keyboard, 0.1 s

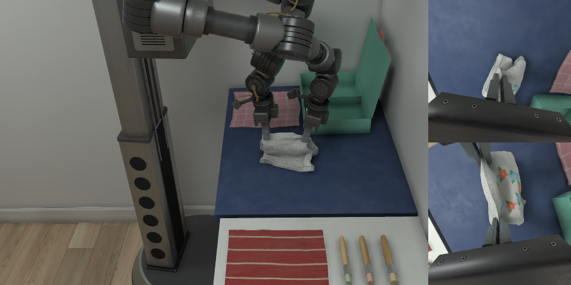R 207 983 1386, -25 97 7, 25 -1 97, 4. L 86 982 1414, 7 100 -1, 25 0 97, 6. Base. Camera 1093, -5 57 82, 100 9 0

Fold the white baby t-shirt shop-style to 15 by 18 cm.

R> a1 s2 x4 L> a1 f1 s1 k1 x1
